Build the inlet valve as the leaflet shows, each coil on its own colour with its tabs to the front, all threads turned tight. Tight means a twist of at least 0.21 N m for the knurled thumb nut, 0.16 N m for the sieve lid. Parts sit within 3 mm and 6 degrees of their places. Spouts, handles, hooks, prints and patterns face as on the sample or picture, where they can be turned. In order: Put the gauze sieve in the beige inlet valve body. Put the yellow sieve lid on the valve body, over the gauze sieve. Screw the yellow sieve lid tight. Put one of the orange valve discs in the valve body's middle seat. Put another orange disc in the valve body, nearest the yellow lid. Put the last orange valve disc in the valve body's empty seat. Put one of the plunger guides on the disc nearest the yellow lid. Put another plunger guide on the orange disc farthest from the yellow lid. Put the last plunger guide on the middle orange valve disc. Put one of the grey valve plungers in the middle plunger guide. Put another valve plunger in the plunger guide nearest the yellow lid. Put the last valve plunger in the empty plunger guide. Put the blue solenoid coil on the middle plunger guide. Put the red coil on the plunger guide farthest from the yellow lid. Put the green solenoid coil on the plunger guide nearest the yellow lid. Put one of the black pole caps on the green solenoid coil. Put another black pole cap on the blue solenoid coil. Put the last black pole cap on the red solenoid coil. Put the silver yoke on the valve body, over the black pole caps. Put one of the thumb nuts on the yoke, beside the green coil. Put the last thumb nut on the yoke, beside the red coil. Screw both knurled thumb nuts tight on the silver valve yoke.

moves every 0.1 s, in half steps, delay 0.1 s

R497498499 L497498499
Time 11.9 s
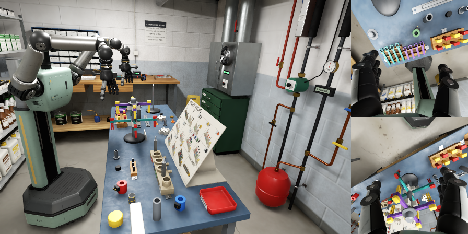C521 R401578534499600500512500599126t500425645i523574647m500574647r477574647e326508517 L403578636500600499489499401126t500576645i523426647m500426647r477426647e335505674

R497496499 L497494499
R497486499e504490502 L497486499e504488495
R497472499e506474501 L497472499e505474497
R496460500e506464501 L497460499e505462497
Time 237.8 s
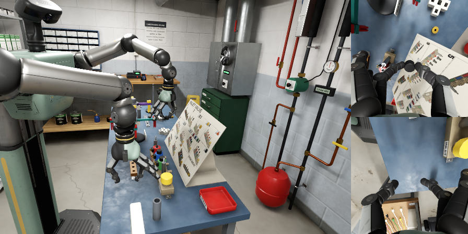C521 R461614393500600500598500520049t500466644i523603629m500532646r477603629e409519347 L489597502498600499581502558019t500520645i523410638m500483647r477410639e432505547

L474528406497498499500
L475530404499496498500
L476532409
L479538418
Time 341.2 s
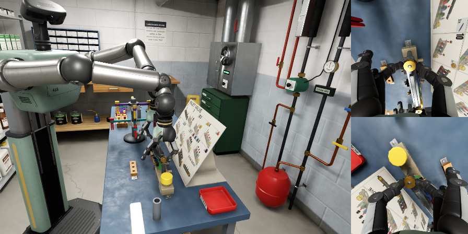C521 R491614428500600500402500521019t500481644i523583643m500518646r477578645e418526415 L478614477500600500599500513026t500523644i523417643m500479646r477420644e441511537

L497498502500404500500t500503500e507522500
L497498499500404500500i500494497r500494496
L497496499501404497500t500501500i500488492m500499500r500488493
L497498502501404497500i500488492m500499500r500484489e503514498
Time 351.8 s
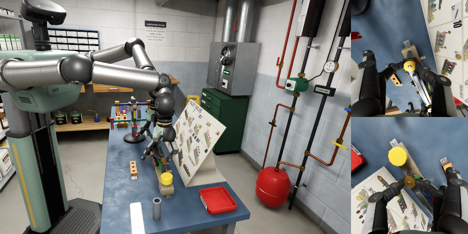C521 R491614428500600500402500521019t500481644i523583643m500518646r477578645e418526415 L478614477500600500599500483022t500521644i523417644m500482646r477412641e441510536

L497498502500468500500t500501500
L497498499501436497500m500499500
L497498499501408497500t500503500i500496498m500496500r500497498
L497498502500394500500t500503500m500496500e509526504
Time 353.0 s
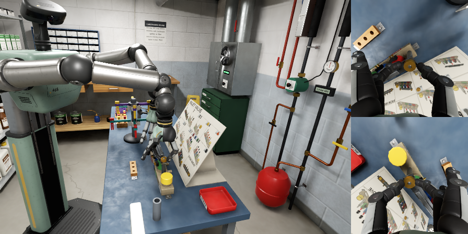C521 R491614428500600500402500521019t500481644i523583643m500518646r477578645e418526415 L478614477500600500536500593033t500526645i523403634m500476646r477402634e444517540

L498498501500504500500t500495500m500505500
L498498501502506499500t500492500m500508500
L498498501502506499500t500492500
L497498502500508500500t500492498i500501500m500512496r500500499
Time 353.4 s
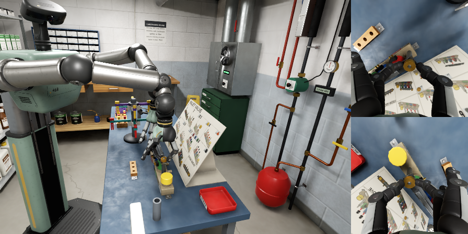C521 R491614428500600500402500521019t500481644i523583643m500518646r477578645e418526415 L478614477500600500538500592026t500523645i523399630m500479646r477399631e444517539

L497498502500508500500t500481492i500503502m500529486r500502502
L497498502500512500500t500471484i500505504m500543472r500505504
L498496501500542500500t500470483i500505504m500544470r500506505
L497496502498568501500t500469483i500504503m500545470r500507505
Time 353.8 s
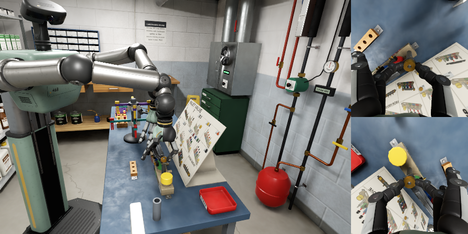C521 R491614428500600500402500521019t500481644i523583643m500518646r477578645e418526415 L478614477500600500549500587019t500519644i523405636m500482646r477403634e443516539

L496496500500550500500i500503502r500507505
L496496500500518500500t500470484i500502501e497492488
Li500501500r500505503
hold
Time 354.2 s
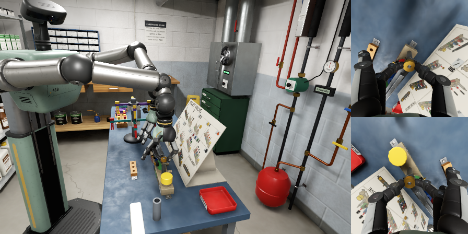C521 R491614428500600500402500521019t500481644i523583643m500518646r477578645e418526415 L478614477500600500572500569019t500519644i523413641m500482646r477410639e443514538

L496496500500506500500r500504502
L496496500500538500500r500504502
L497496502500566500500i500496497r500505502
L497496502500550500500r500505502
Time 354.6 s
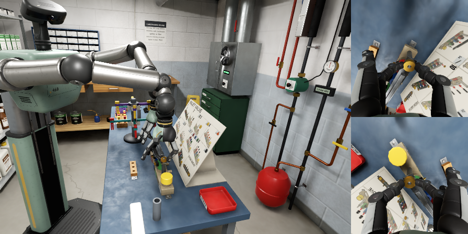C521 R491614428500600500402500521019t500481644i523583643m500518646r477578645e418526415 L478614477500600500580500560019t500519644i523416643m500482645r477415642e442513538

Lr500505502
Lr500504502
hold
L496496500500508500500
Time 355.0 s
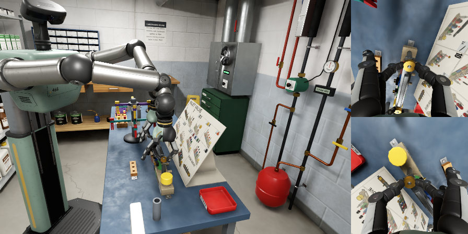C521 R491614428500600500402500521019t500481644i523583643m500518646r477578645e418526415 L478614477500600500591500541019t500519644i523416643m500482646r477420644e442512537

L496496500500540500500
L497496502500568500500
L497496502500550500500
L496496500500518500500
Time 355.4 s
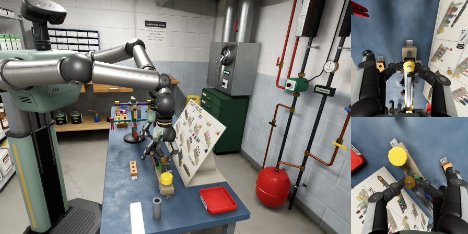C521 R491614428500600500402500521019t500481644i523583643m500518646r477578645e418526415 L478614477500600500599500515019t500519644i523416643m500482646r477422645e441510537

hold
hold
R496494500t500517494m500475489 Lt500484494i500497498m500526489
Rt500499500m500499500 L497494502t500501500i500499500m500501500
R496494500m500501500 Lm500499500
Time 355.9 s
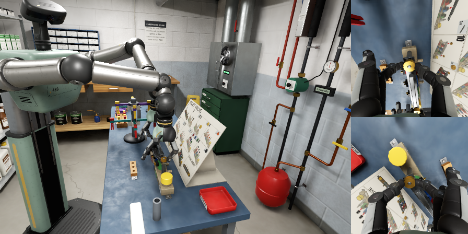C521 R491614428500600500402500521019t500481644i523583643m500518646r477578645e418526415 L478614477500600500600500508020t500519644i523417643m500482646r477422645e441509536

R496494500
Rt500500499 L497496502t500500499m500500499
R494496501t500499499m500499499 L497496499m500499500r500498499
Rt500495500i500501499m500503500r500502499 L497496499t500504500i500496497m500495500r500494497
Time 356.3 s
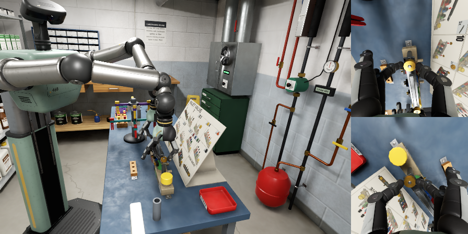C521 R491614428500600500402500522024t500479644i523583643m500521646r477578645e418525415 L478614477500600500600500508025t500522644i523416643m500480646r477422645e441509536

Rt500490501i500510494m500509500r500513493 Lt500510500i500489493m500490500r500486492
R496496500t500488501i500513492m500513500r500518489 L497494502t500514500m500489500r500484490e497498492
R496490500t500491501i500515489m500509500r500519488 L498490501t500509500i500489492r500484490e495492492
R494472499i500509493r500513491e500478514 L497472502i500492493r500488491
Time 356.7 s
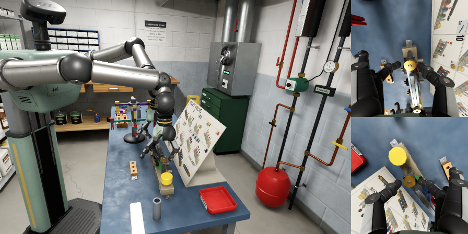C521 R491613428500600500402500522038t500472645i523590639m500528646r477588640e418525415 L478613477500600500600500507040t500529644i523408638m500472646r477411639e441508536

R489452493r500508494e494460506 L489454505t500501501i500492494r500492494
R474440474i500504496r500504497e484456475 L465440515
R459436450e470446448 L439436527i500496497r500496496
R449436433e461442437 L423434532r500498498
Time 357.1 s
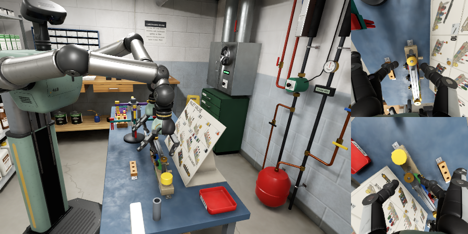C521 R489605426500600500402500522048t500467645i523596635m500532646r477601631e416517412 L475605479500600500600500507049t500534645i523399631m500468646r477400631e438502539

R445440431r500502498 L421440533502502499500r500498498
R454450439 L431452529r500497497
R467464455 L448464523
R481482477e491484494 L472480513
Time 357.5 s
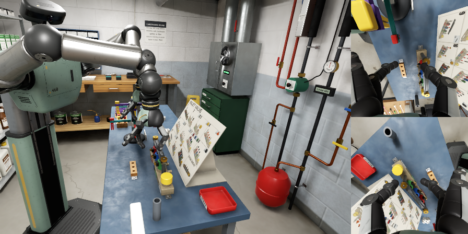C521 R479592411501600500402501522048t500467645i523596635m500532646r477601631e405506397 L459592485501600500600499507049t500534645i523397629m500468646r477400631e433492552

R494494494
Rr500503497
hold
L497498502
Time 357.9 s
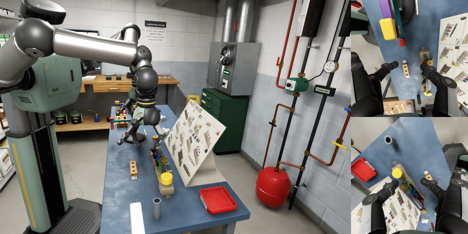C521 R477590408500600500402500522048t500467645i523596635m500532646r477601631e403503395 L456589487500600500600500507049t500534645i523397629m500468646r477399631e432491554

hold
hold
hold
hold
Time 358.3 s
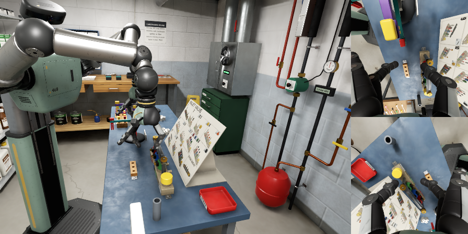C521 R477589408500600500402500522048t500467645i523596635m500532646r477601631e403503395 L455589487500600500600500507049t500534645i523397629m500468646r477399631e432491554

hold
hold
hold
hold
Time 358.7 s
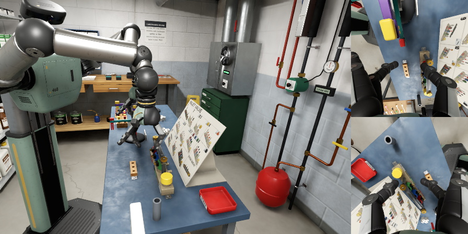C521 R477590408500600500402500522048t500467645i523596635m500532646r477601631e403503395 L455589487500600500600500507049t500534645i523397629m500468646r477399631e432491554

hold
hold
hold
hold
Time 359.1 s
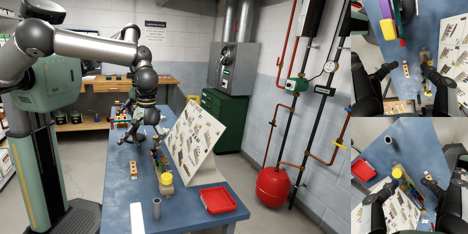C521 R477589408500600500402500522048t500467645i523596635m500532646r477601631e403503395 L455589487500600500600500507049t500534645i523397629m500468646r477399631e432491554

done
